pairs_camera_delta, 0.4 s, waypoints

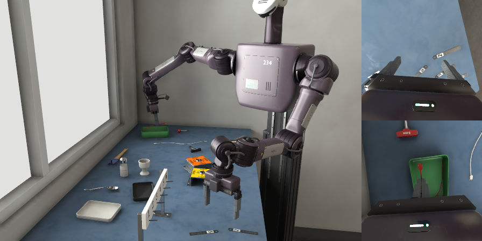R -143 14 1991, 16 95 28, 8 27 -96, 0. L 133 287 1086, 0 96 28, 71 19 -68, 110. Base. Camera 634, 0 -96 -28

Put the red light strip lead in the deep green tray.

R: position x=-3 y=+38 z=+9 rotation rx=+0.5 ry=+11.6 rz=+11.5 grip=-1 | L: position x=+0 y=+0 z=+0 | base forward=+0 left=+0 turn_left=+0.0
